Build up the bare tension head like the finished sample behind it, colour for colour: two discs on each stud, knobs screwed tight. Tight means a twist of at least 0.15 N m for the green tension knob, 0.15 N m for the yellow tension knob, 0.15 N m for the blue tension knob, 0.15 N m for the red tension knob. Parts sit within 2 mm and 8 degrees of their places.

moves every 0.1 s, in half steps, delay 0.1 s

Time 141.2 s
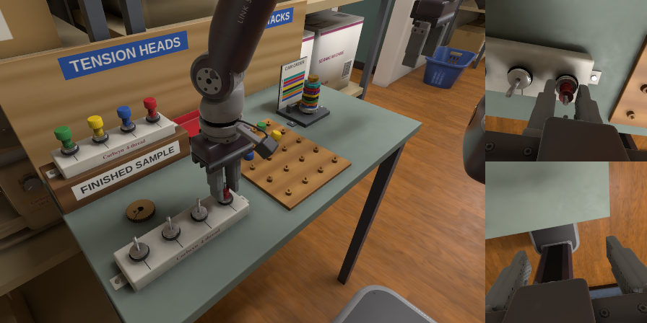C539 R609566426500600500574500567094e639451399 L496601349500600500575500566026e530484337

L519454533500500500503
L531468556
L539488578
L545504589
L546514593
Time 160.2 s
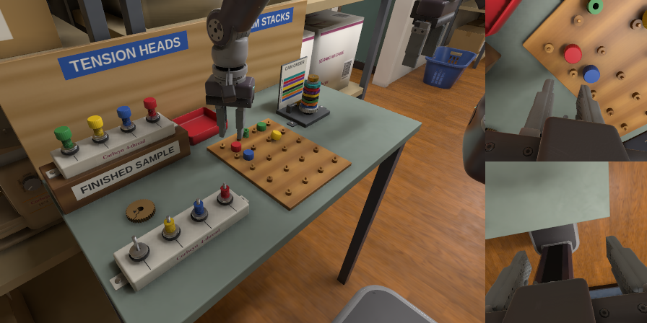C539 R609566426500600500574500567094e639451399 L499598394500600499598499478030e537492360

L535516588503538500500
L530518575503532500500
L522520553500520500500
L514522532500510500500
L508518514
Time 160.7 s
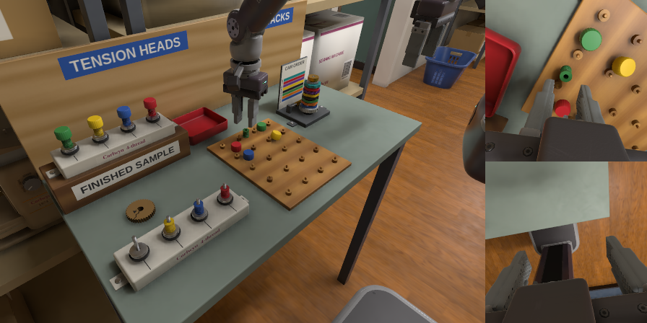C539 R610566426500600500574500567094e639451399 L507603413500600499588499453030e542501372

L502508503503500500500
hold
hold
L502498499
L502506499
L502518499
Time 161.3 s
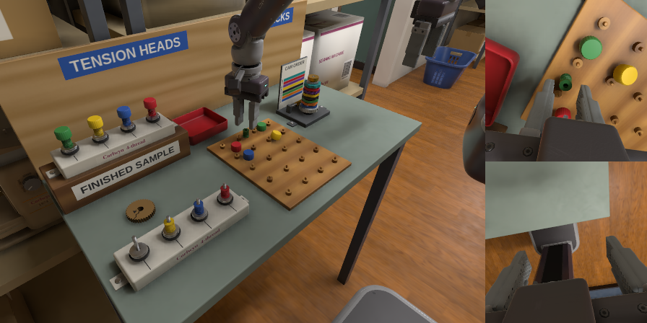C539 R610566426500600500574500567094e639451399 L507605414500600500588500452030e542504373

L500526497
L499524498
L500518497
L502508499
L503504498
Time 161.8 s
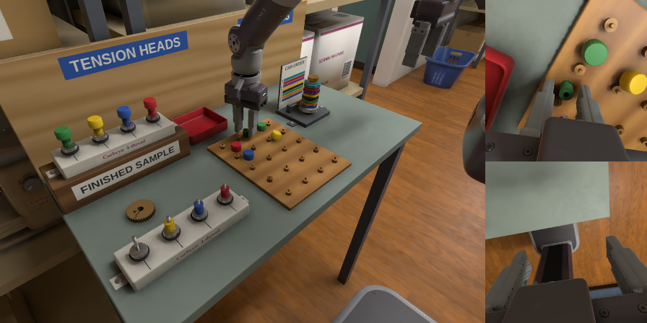C539 R609566426500600500574500567094e639451399 L507610414500600500588500452030e541508374

hold
L502500499
L500498500500500500483
hold
hold
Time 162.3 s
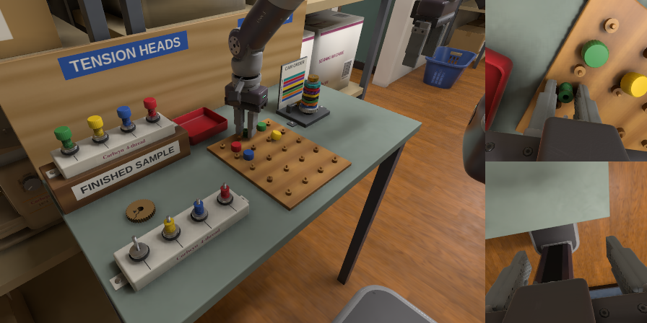C539 R610566426500600500574500567094e639451399 L507611414500600500588500452016e541509374

hold
L503496498500500500494
L503484498
L500468497500498500500
L495450486500490500500
L488442469500482500500
